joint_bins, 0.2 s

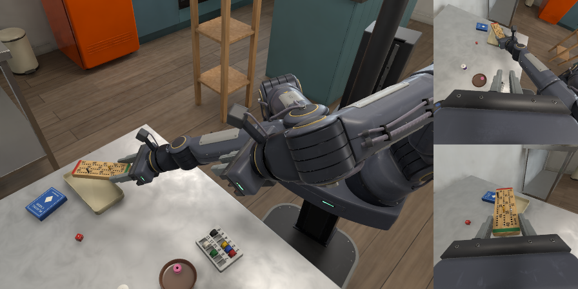R joints -42 80 -85 112 163 6 87, 519 -440 120, 45 -77 -45, -86 -51 1, 55. L joints -36 37 -19 63 38 78 112, 502 -90 365, -7 -73 -68, -99 -5 16, 15. Torso joints 538. Camera 819 145 799, -57 -44 -69, -62 78 0

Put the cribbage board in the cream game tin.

140 132 135 99 120 83 153 104 128 128 128 129 128 128 128 36 129
